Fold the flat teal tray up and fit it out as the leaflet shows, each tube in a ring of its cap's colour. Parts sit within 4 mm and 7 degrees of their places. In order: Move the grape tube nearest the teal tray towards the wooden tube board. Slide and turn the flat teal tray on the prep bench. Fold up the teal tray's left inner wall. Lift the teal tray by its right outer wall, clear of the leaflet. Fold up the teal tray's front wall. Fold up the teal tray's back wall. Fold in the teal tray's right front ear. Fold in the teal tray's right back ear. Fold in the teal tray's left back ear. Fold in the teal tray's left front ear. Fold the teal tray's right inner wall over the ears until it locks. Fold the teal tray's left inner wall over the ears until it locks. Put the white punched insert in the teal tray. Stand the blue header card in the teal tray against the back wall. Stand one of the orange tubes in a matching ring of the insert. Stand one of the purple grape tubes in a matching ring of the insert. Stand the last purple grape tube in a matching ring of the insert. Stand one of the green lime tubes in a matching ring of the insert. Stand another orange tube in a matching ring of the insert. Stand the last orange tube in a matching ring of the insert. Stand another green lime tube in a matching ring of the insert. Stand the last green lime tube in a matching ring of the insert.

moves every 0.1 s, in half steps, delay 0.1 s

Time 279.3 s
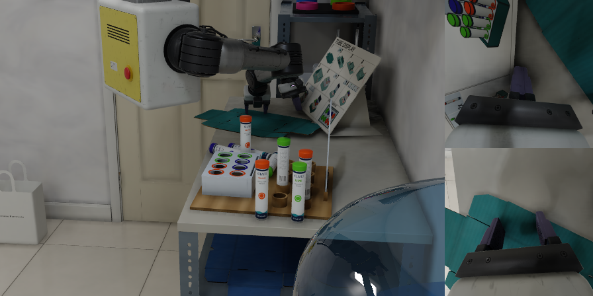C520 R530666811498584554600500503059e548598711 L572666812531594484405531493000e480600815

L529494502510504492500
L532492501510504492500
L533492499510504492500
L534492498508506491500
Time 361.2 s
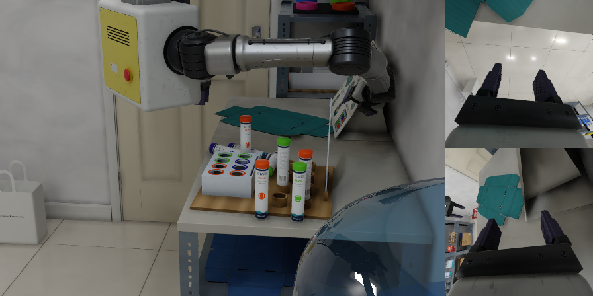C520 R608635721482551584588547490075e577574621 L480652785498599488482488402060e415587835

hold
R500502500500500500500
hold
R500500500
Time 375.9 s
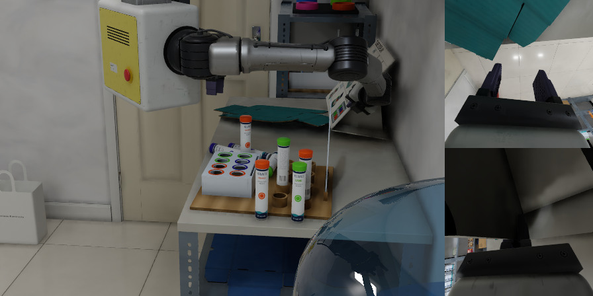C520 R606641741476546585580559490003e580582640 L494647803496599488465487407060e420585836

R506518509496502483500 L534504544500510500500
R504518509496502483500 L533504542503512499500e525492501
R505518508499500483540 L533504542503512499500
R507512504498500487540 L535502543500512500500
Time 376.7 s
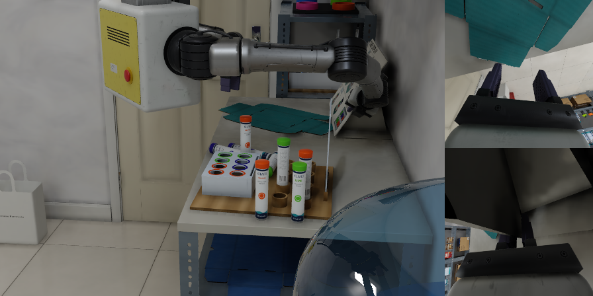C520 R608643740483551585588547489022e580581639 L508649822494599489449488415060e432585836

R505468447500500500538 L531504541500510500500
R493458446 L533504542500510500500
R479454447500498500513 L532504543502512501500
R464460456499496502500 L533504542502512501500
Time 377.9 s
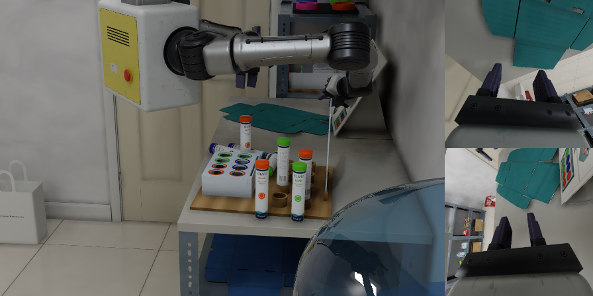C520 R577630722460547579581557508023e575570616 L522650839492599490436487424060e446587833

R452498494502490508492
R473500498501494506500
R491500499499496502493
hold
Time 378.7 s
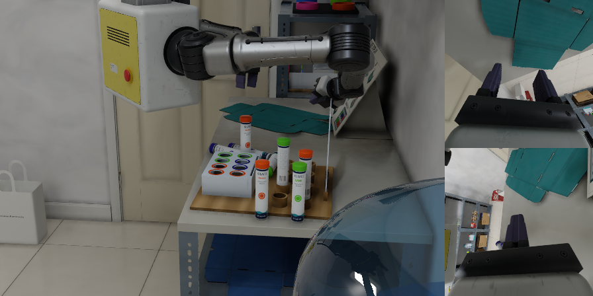C520 R571630721454545577579561512000e575570616 L522650839492599490436488424060e447587833

R508498514503504495500e503494511
R516498531505508491500e506494525
R525498551508512486500e508498536
R533498568510516480500e511502547
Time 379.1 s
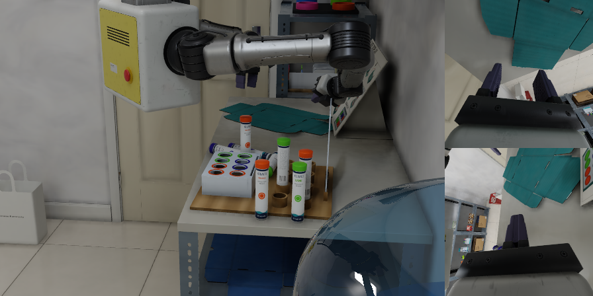C520 R574630727461544581583555510000e576569620 L522650839492599490436488424060e447587833

R539498581510520476500e512504557
R545500591511524471500e511506566
R545504598507526466500e509506576
R543506602502528463500e507508584
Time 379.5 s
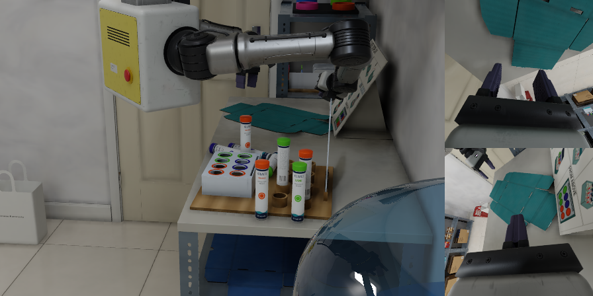C520 R583630746484545588593536499000e579570635 L522650839492599490436488424060e447587833

R539512600496530465500
R533518595489532465500e499520593
R523524587482530465500e493520595
R509532576475526468500e488520596
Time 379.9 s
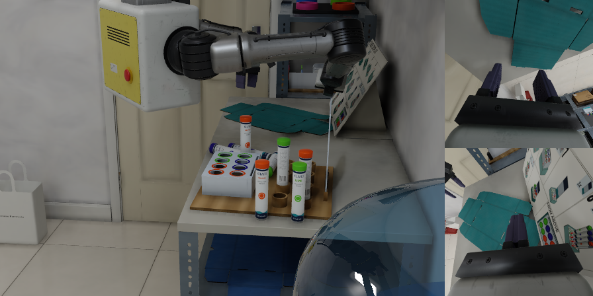C520 R591633767515551584597510477000e579573655 L522650839492599490436488424060e447587833

R498536564470522472500e484526591
R483538553464518478500e480528586
R470540540459514482500e476520581
R462538531461508487500e475518571
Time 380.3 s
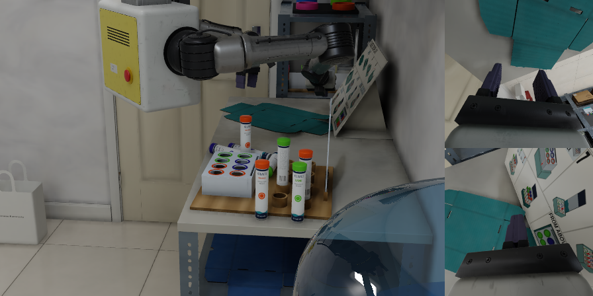C520 R588641779535566566593485465000e575578673 L522650839492599490436488424060e447586833

R460534522463504491500e475518562
R460528515466502493500e476520554
R463522507472500497500e480510540
R471516505479500499500e485510528
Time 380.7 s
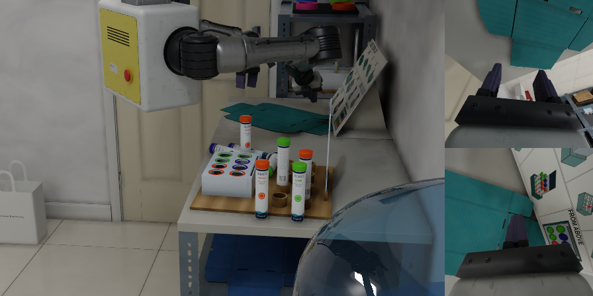C520 R579648783540579547591473469000e570582685 L522650839492599490436488424060e447586833

R482510503488500500500
R493506500494500501500
hold
hold
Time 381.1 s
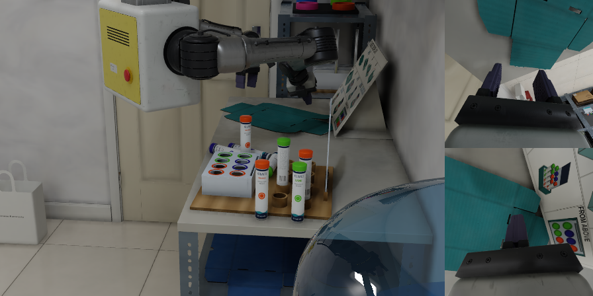C520 R577649783539582542591471471000e568583687 L522650839492599490436488424060e447586833

hold
hold
hold
R500500500
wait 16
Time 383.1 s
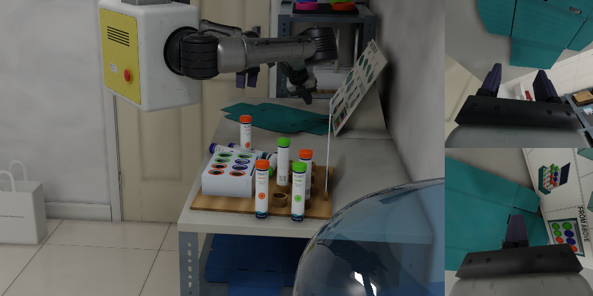C520 R577649783539582542591471471000e568583687 L522650839492599490436488424060e447586833

hold
hold
hold
hold
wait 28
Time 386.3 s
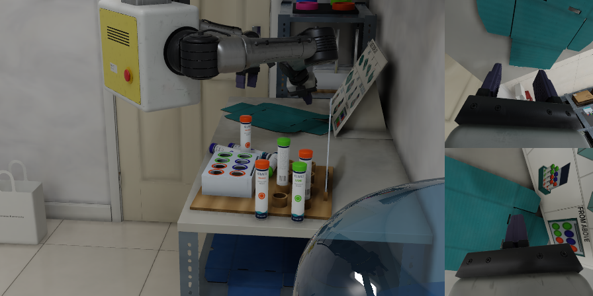C520 R577649783539582542591471471000e568583687 L522650839492599490436488424060e447586833

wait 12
R515504509 L509518505500504500500
R533510518 L516536512
R545512526 L522548514499506502500
R549512528 L523552516499506502500
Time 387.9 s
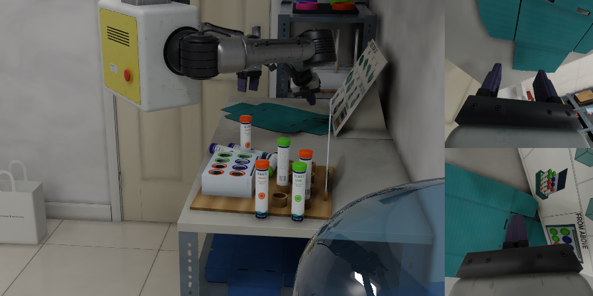C520 R583651786539582542591471471000e567585690 L525657841491599490433487426060e451590832

R550514529 L519550514500504500500
R550514529 L515544509500504500500
R550514529 L507536504
R548514525e471520536 L501526498
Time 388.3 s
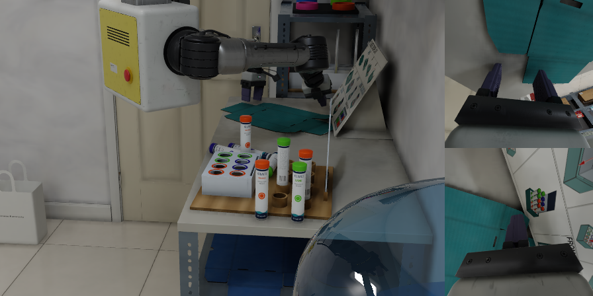C520 R594654793539582542591472471000e562591696 L528666843490599490431486429060e457596829

R537512516e477516530 L491514492500502500500
R525508509 L486510484
R521510501 L482510480500502500500
R517512499 L478512475499504502500
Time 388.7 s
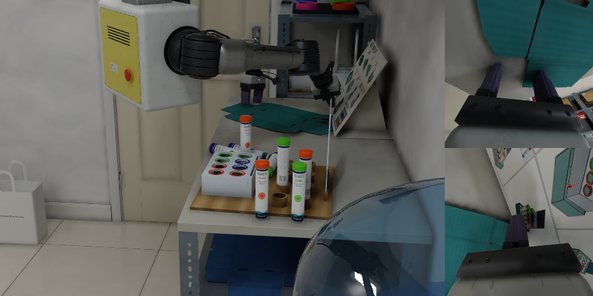C520 R601656795539582542591472471000e558595701 L527668842492599492430488429061e454596830

R517512496 L476512474
R518508497 L476512474
R521510497 L480512476e491496504
R525512494499500497500 L484512481
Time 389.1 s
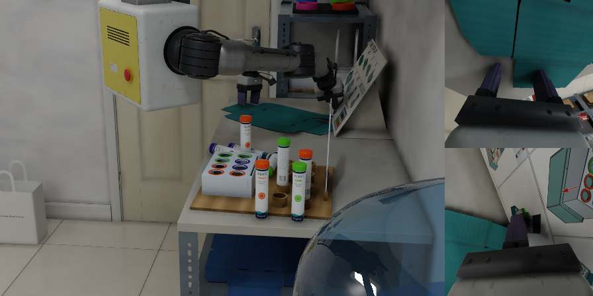C520 R603657796538582542592472471000e555597703 L524668839492599492429489430062e451595831

R523510493 L486512482
L486512482497498505500
R521510485 L486512482
L486512482495498504500
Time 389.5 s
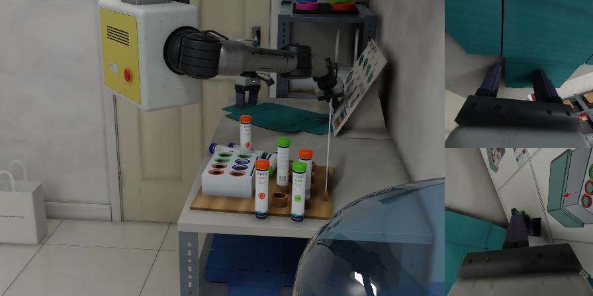C520 R604657797538582543592473471000e554598705 L522668837493599493430490429061e449594832

L486512482494498506500
L486512482496496507500
L487512480497496505500
L484512481495496504500
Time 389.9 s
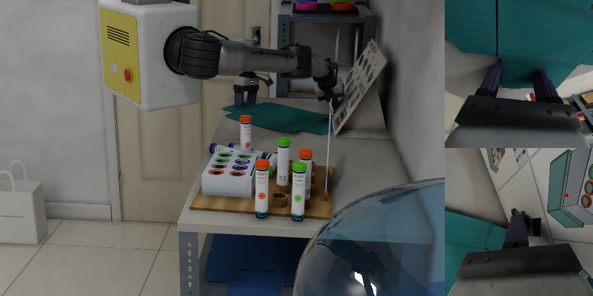C520 R604657797538582543592473471000e554598705 L521668836493599492432489428062e448594832

L484512481
L484512481497498505500
L484512481497496505500
L484512481
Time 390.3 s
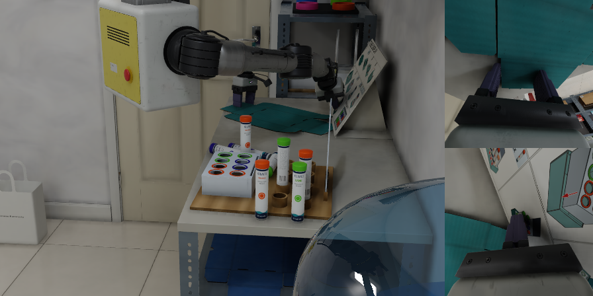C520 R604657797538582543592473471000e554598705 L519668835493599492433490427062e446594833

L486512482494496506500
L486512482
L484512481
L482512480495496504500
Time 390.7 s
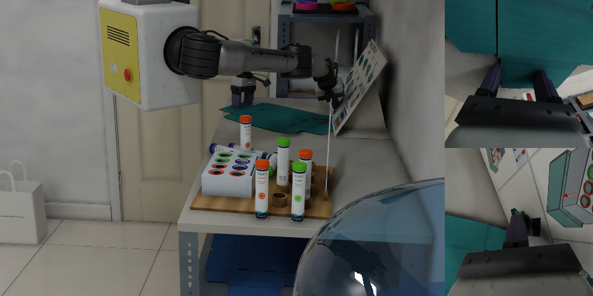C520 R604657797538582543592473471000e554598705 L518668833493599492434489426062e444594833

L485512479
L484512481495496504500
L484512481
L485512479497496505500
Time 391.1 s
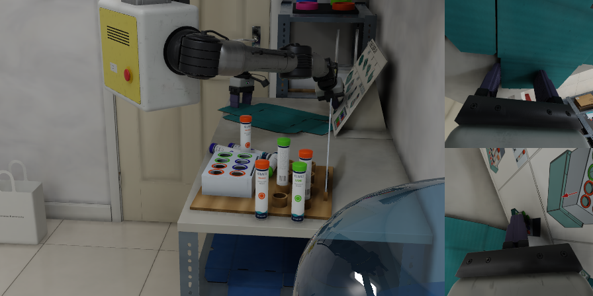C520 R604657797538582543592473471000e554598705 L516668832494599492435490424062e442594833

L485512479
L486512482495496504500
L486512482
L484512481494498506500
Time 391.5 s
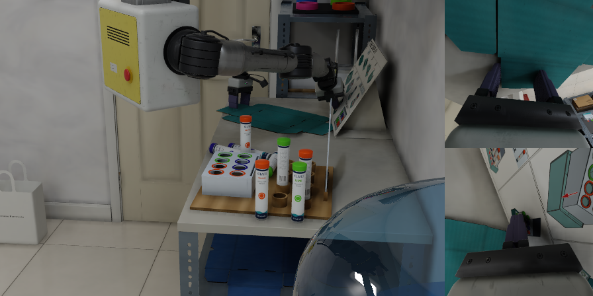C520 R604657797538582543592473471000e554598705 L515668830494599492437490423062e441594834

L485512479494496506500
L485512479
L485512479495496504500
L483512478495496504500
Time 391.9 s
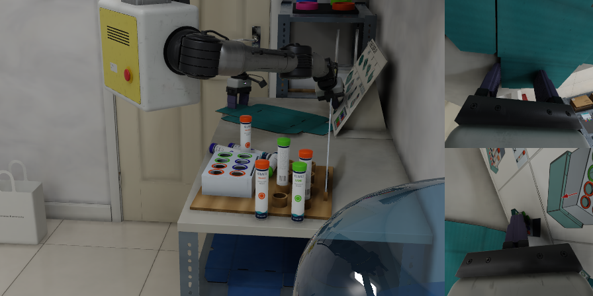C520 R604657797538582543592473471000e554598705 L513668829494599491439489422062e440594834

L485512479495496504500
L485512479
L485512479495496504500
L485512479
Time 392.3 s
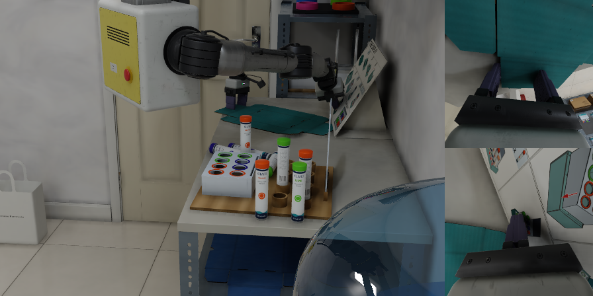C520 R604657797538582543592473471000e554598704 L512668827494599491440490420062e438594834

L485512479494496506500
L485512479
L485512479495496504500
L485512479
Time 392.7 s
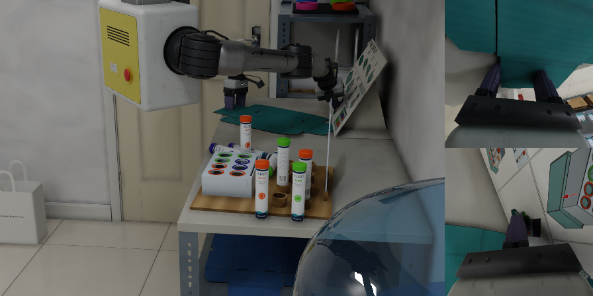C520 R604657797538582543592473471000e554598704 L510668825494599491442489419062e437594834

L485512479495498504500
L485512479495496504500e494496501
L485512479
L483512478
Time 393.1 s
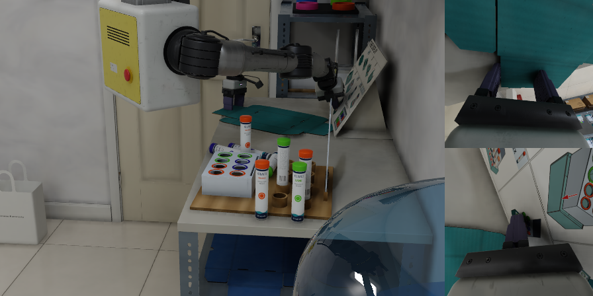C520 R604657797538582543592473471000e554598704 L509668824494599491443489418062e436593835

L484512476495496504500
L486512477
L486512477495496504500
L486512477
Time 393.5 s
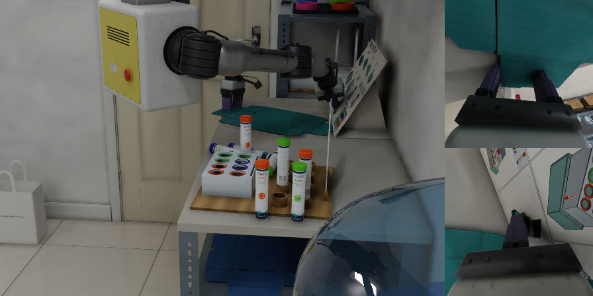C520 R604657797538582543592473471000e554598705 L508668822494599491445490417062e435593835

L486512477495496504500
L486512477
L486512477
L486512477495498504500
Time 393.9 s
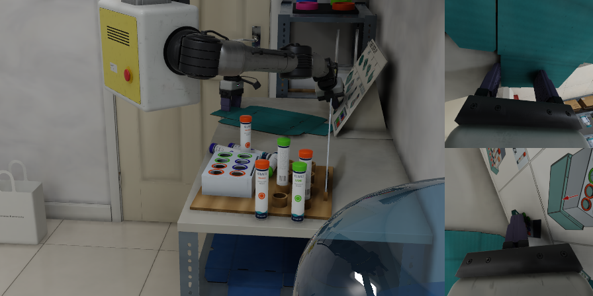C520 R604657797538582543592473471000e554598704 L506668821495599491447490416062e434593835

hold
hold
hold
L492512486
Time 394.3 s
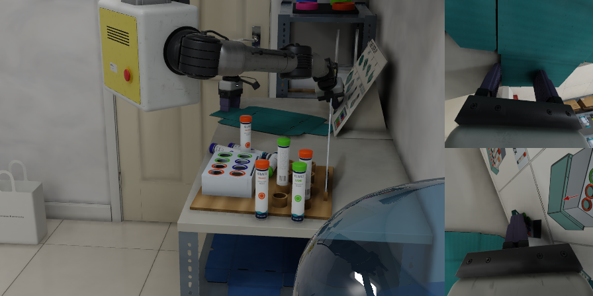C520 R604657797538582543592473471000e554598705 L506668820495599491447490416062e433593835

L492512486
hold
hold
hold
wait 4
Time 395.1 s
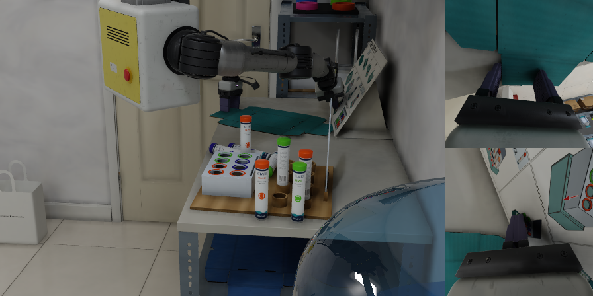C520 R604657797538582543592473471000e554598705 L506668820495599491447490416061e433593835

hold
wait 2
L494512487495498504500
hold
hold
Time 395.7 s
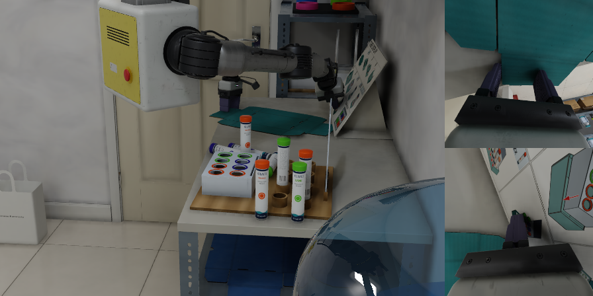C520 R604657797538582543592473471000e554598705 L506668820495599491447489416061e433593835

hold
hold
hold
hold
hold
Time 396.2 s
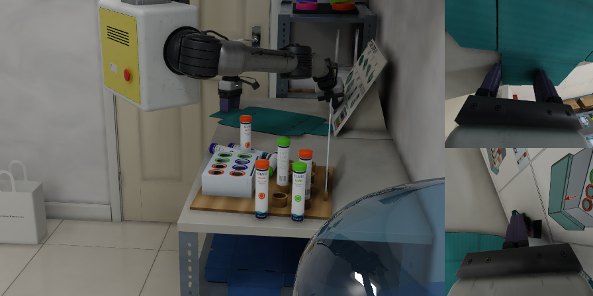C520 R604657797538582543592473471000e554598705 L505668820495599491447489416061e433593835

hold
hold
hold
hold
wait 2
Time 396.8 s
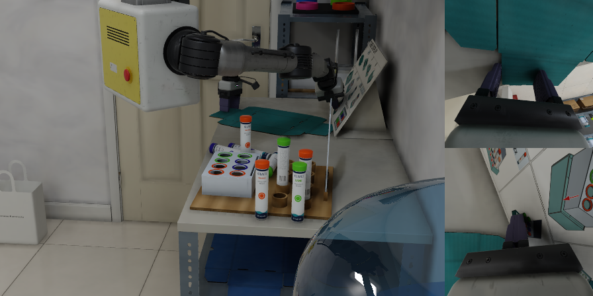C520 R604657797538582543592473471000e554598705 L505668820495599491447489416061e433593835

hold
hold
L496512488
hold
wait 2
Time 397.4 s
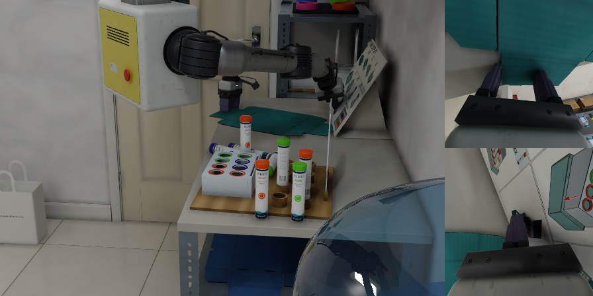C520 R604657797538582543592473471000e554598705 L505668820495599491447489416061e433593835

hold
L493512484
L492512483495498504500
L491512480
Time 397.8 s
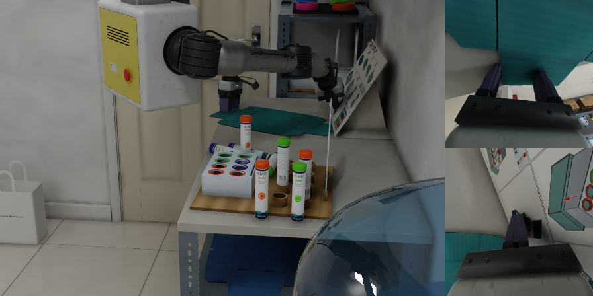C520 R604657797538582543592473471000e554598705 L505668819495599491448489415062e433593835

L489512479495498504500
L489512479495496504500
L489512479
L488512478
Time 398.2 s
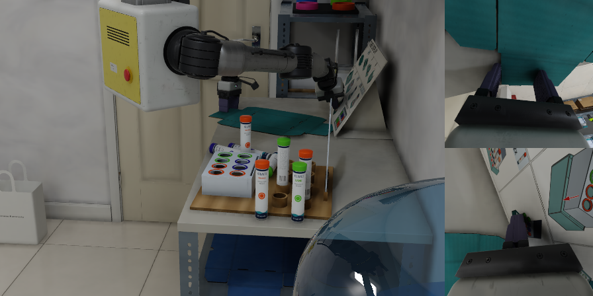C520 R604657797538582543592473471000e554598705 L505668818495599491449490414062e432593835

L489512477495498504500
L489512477
L489512477492498505500
L489512477492496505500
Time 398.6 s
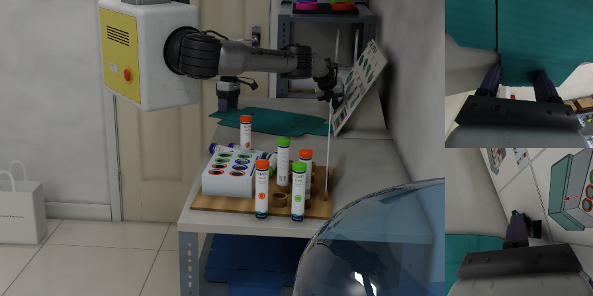C520 R604657797538582543592473471000e554598705 L504668817495599491450490414062e431593835

L489512477
L489512477
L489512477495498504500
L489512477
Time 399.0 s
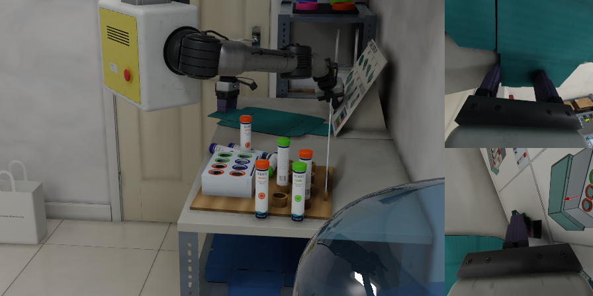C520 R604657797538582543592473471000e554598704 L503668815495599491452489413062e431593835

L489512477495498504500
L489512477
L489512477493498503500
L489512477
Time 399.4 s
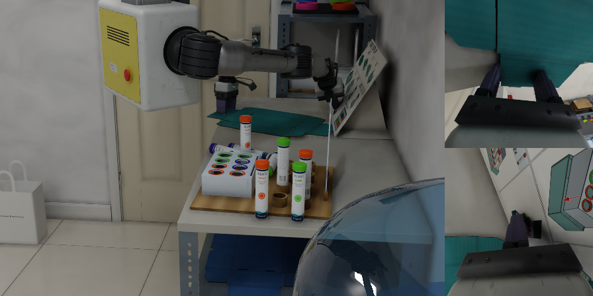C520 R604657797538582543592473471000e554598704 L502668814495599490453489412062e430593835

L489512477495498504500
L489512477
L489512477495498504500
L489512477493496503500
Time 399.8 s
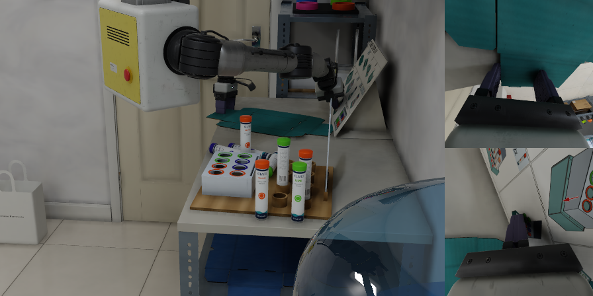C520 R604657797538582543592473471000e554598704 L501668813495599491454490412062e429593835

L489512477
L489512477
L489512477494498506500
L489512477
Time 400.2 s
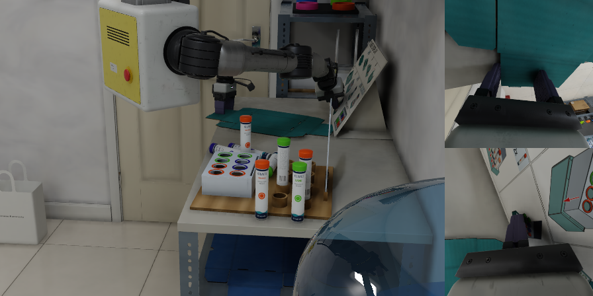C520 R604657797538582543592473471000e554598704 L500668811495599491456490411062e429593835

L489512477493498503500
L489512477493498503500
L489512477495498504500
L490512475495498504500
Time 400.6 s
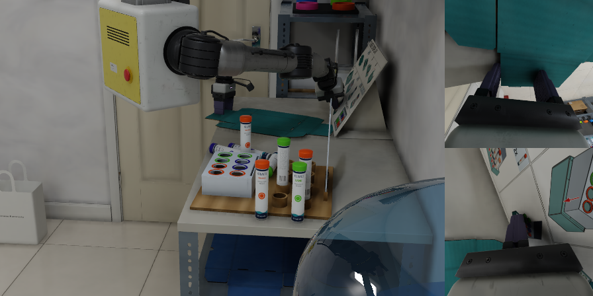C520 R604657797538582543592473471000e554598704 L500668810496599490457490410062e428593835

L490512475
L490512475493498503500
L488512474493496503500
L488512474
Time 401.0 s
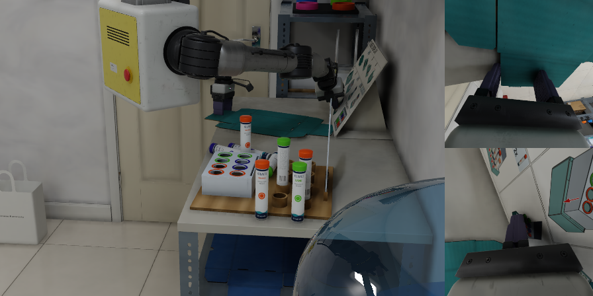C520 R604657797538582543592473471000e554598704 L499668808496599490459490410062e428594835

L489512477
L489512477492498505500
L490512475
L488512474495498504500
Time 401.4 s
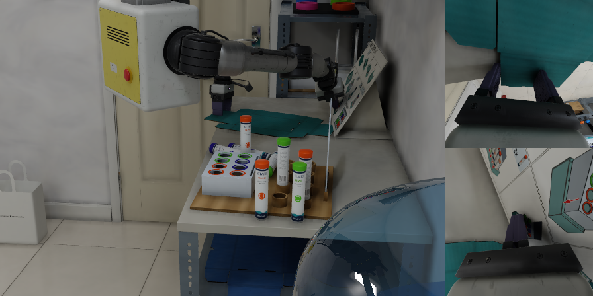C520 R604657797538582543592473471000e554598704 L498668807496599490459489409062e428594835

L488512474495496504500
L490512475
L490512475493498503500
L490512475
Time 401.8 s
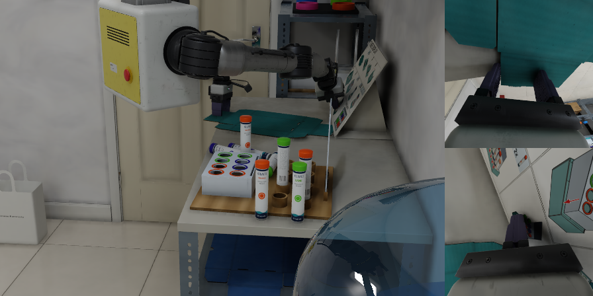C520 R604657797538582543592473471000e554598704 L497668805496599490461490408062e427594835

L491512476493498503500
L492512479
hold
hold
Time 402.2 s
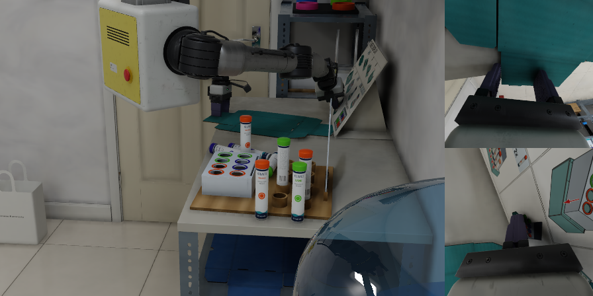C520 R604657797538582543592473471000e554598704 L497668805497599491462490408062e427594835

hold
hold
hold
hold
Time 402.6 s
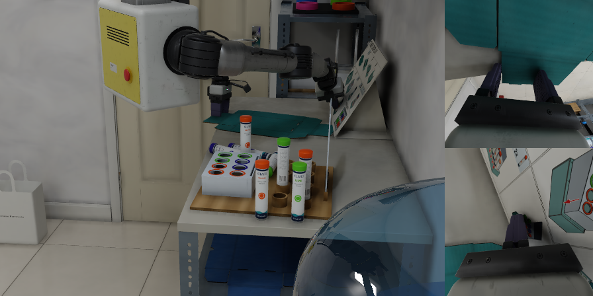C520 R604657797538582543592473471000e554598705 L496668804497599490462490408061e427594835

hold
hold
hold
hold
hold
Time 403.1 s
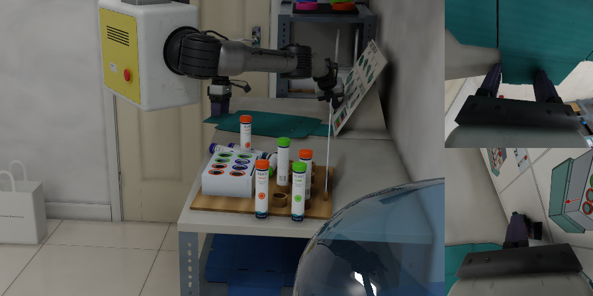C520 R604657797538582543592473471000e554598705 L496668804496599490462490408061e427594835

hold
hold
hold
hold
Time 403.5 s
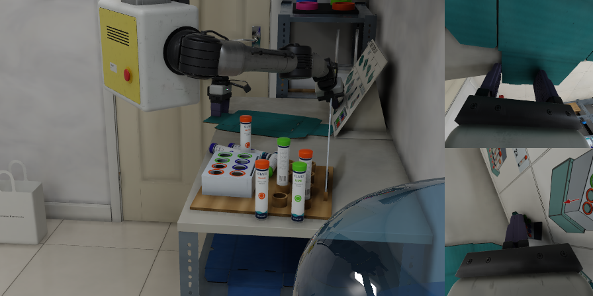C520 R604657797538582543592473471000e554598705 L496668804496599490462490408061e427594835

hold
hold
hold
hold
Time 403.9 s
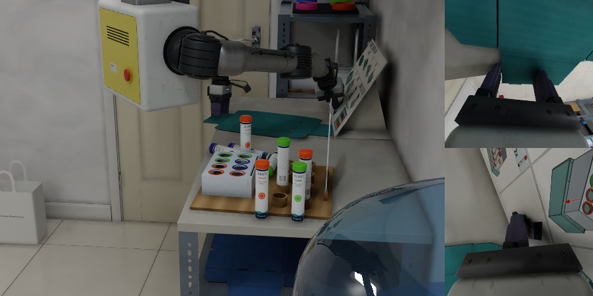C520 R604657797538582543592473471000e554598705 L496668804496599490462490408061e427594835

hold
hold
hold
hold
